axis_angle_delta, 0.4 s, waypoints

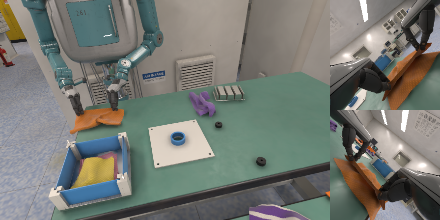R 357 -127 43, 44 15 -88, 84 28 47, 0, tips 16 38 126, 23 48 125, 4 48 126. L 364 29 42, 45 -14 -88, -85 26 -47, 0, tips 12 -39 125, 17 -50 125, 4 -48 126. Base. Camera 1102 175 503, -81 10 -57, 18 98 -8

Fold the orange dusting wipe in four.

right position: -0.4 0.0 -0.2; rotation: 0.30 -0.96 -0.01 2.4; gripper: 0.0; thumb: 0.1 2.5 -0.9; index: -0.3 -1.2 -0.5; middle: 0.0 -0.8 -0.4
left position: -0.4 0.0 -0.2; rotation: -0.20 -0.98 0.01 2.5; thumb: 0.5 -2.2 -0.9; index: 0.2 1.4 -0.5; middle: 0.1 0.6 -0.3
